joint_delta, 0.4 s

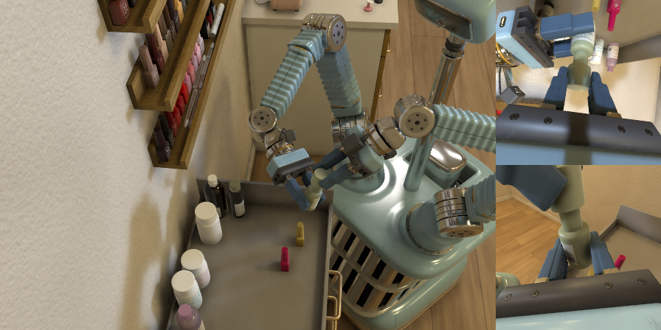R joints -43 4 -26 110 66 56 64, 435 38 151, 13 96 -25, 97 -7 24, 35. L joints -36 -11 12 103 -36 53 30, 412 44 230, 75 -32 -58, 39 92 -1, 32. Torso joints 255. Camera 891 519 1101, -33 -54 -78, -80 59 -7

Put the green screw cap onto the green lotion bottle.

R500500500500500500500494 L504499498519495482508491
